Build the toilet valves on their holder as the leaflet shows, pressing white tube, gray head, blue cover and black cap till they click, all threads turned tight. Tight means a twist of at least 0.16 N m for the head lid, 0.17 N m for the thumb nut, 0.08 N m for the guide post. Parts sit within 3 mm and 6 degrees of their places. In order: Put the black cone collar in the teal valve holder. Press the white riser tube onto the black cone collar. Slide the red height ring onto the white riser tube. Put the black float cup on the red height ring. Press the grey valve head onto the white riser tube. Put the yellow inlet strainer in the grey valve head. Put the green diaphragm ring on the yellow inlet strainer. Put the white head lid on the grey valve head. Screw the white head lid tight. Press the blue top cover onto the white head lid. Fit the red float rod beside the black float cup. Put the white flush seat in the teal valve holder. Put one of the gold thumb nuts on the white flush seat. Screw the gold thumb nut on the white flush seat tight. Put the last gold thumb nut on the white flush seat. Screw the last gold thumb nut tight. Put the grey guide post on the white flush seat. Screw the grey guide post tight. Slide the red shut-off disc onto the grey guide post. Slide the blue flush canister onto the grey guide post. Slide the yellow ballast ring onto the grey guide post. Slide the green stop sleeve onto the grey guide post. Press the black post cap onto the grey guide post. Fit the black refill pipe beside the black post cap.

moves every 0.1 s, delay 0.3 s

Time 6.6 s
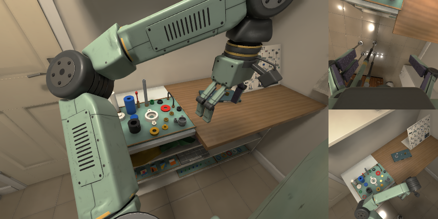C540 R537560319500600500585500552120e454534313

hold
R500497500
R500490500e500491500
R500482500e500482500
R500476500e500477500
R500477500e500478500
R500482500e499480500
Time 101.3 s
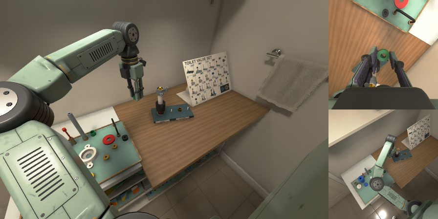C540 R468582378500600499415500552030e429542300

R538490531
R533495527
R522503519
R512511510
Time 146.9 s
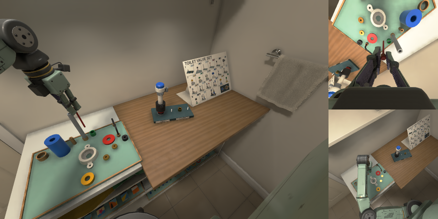C540 R414576344502599514402499521013e407543249

R550484516500502500500
R550484518e509496534
R549485520e510498538
R547486522500501499500
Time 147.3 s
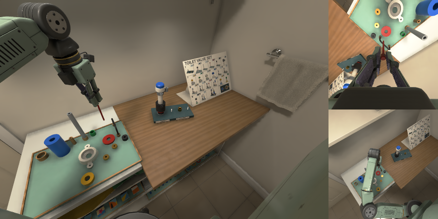C540 R436569349503599513403500523013e410539259

R548484524e519493539
R547484525501502500500e521498543
R545485528e525495542
R545485530
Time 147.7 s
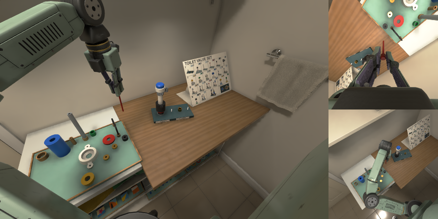C540 R456563358503599513403500524013e416537276

R544484531500501500500
R542485532e537496539
R539487533501501499500e537503540
R537490534e539503537
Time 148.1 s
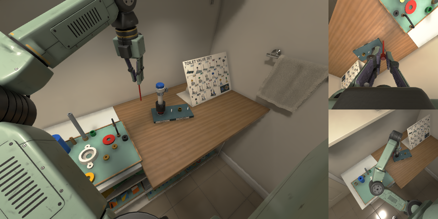C540 R475557370503599513403500526013e429534293

R530497528501501500500
R520506519
R510514510
R502519504
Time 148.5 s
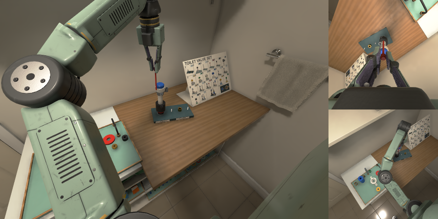C540 R490553383504599513404501527013e445534307

R500516501
R500508500
hold
hold
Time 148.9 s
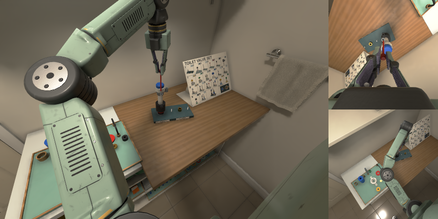C540 R493559386504599514404500527013e445537309

R500503500501500500500
R501506500502500499500
R501508500
R500509500
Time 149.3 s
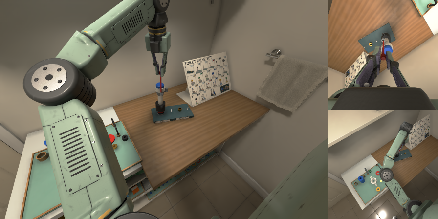C540 R493560386504599514404500527013e444537309

R500512500
R500516500
R500522500
R500527500
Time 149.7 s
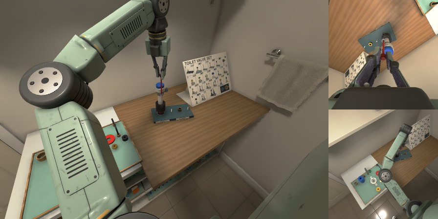C540 R493564386505599515404501527013e441539309

R500528500
R500527500
R499521500
R500515500
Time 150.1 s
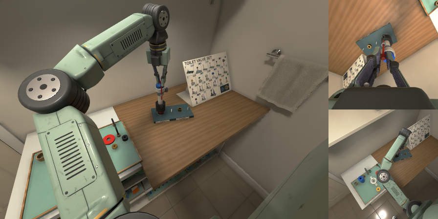C540 R493574386505599515404500527013e438544309

R500508500
hold
hold
hold
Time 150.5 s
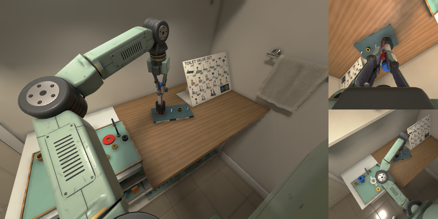C540 R493581386505599515404501527013e435547309

R500501500
R500503500
R500507500
R500508500
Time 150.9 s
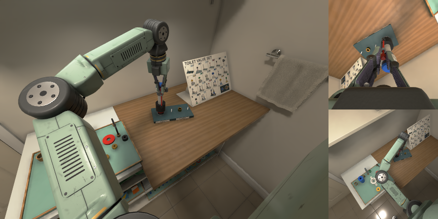C540 R493581386505599515404501527013e435547309

R500506500
hold
hold
hold
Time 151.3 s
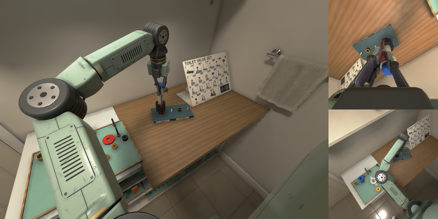C540 R493584386505599515404501527013e435548309

R500504500
R500508500
hold
R500502500
